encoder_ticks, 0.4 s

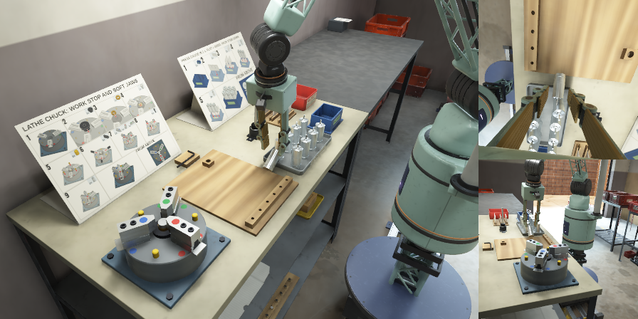R joints -37 30 124 -15 32 -40, 518 305 98, -1 -17 -98, 100 -1 0, 50. Torso joints 92. Base. Camera 94 1133 701, 45 -67 -58, -83 -56 1
1632,2395,3461,1881,2417,1595,50,92,0,0,2048

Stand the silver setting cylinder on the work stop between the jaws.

1641,2418,3475,1862,2381,1608,50,92,0,0,2048
